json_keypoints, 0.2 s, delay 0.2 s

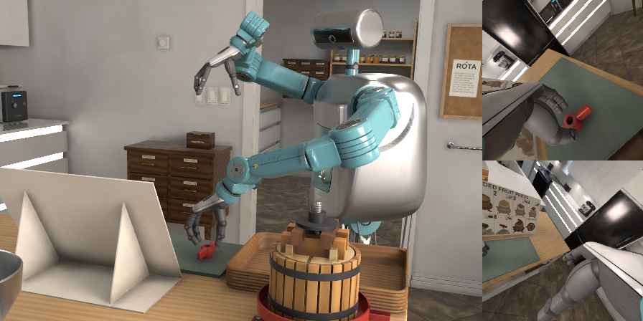R 457 -4 423, 0 0 -100, 100 0 0, 96, tips 15 -12 123, 21 106 124, 4 106 125. L 503 278 56, -1 -1 -100, -88 48 0, 42, tips 15 -18 124, 24 -75 125, 6 -75 126. Base. Camera 604 1616 506, -13 -98 -18, -99 13 3
{"right": {"points": [456.5, -3.9, 543.1, 399.0, -3.9, 422.8, 515.0, -3.9, 423.4], "thumb": [15.0, -12.0, 123.1], "index": [21.2, 105.6, 124.3], "middle": [4.0, 106.3, 125.3]}, "left": {"points": [503.9, 279.0, 176.4, 476.1, 293.2, 56.5, 530.5, 263.5, 56.4], "thumb": [15.3, -18.3, 124.3], "index": [24.1, -75.3, 125.3], "middle": [6.2, -75.2, 125.6]}, "base": [0.0, 0.0, 0.000]}

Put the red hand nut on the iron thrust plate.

{"right": {"points": [456.2, -3.8, 543.2, 399.0, -3.9, 422.8, 515.0, -3.8, 423.6]}, "left": {"points": [502.8, 279.2, 155.7, 475.9, 293.6, 35.6, 530.4, 263.9, 35.8], "thumb": [15.4, -18.5, 124.3], "index": [24.1, -75.4, 125.3], "middle": [6.1, -75.3, 125.6]}, "base": [0.3, 0.1, 0.000]}
